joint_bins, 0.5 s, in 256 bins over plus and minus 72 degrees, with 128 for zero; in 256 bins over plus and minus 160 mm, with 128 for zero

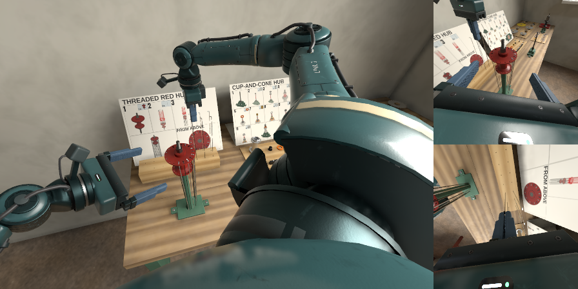R joints 112 71 -121 86 97 -80 -37, 456 -472 279, 0 -1 -100, 76 -65 0, 1. L joints 79 12 -98 93 -44 20 -75, 373 -209 314, -17 -92 -34, -94 25 -21, 110. Torso joints 486. Base. Head -55 43. Camera 77 -68 659, 42 -60 -68, -82 -57 0

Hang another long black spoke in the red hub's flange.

147 126 132 128 133 105 137 1 128 128 128 128 128 128 128 255 128 128 128 128 128 128
